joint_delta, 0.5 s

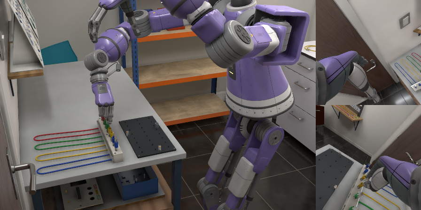R joints 92 29 -96 71 116 -52 -58, 518 -47 105, -1 0 -100, 7 100 0, 0, tips 15 37 124, 17 58 125, 7 45 63, -10 43 56. L joints 110 37 -48 85 63 -108 35, 536 209 497, 0 0 -100, -100 0 0, 96, tips 15 12 123, 21 -106 124, 4 -106 125, -13 -107 122. Torso joints 516. Base. Camera 765 1157 773, -31 -84 -45, -94 35 -1

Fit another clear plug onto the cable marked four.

R493498502491498501493501t502511496i501489496m500500500r500500500 B500500500
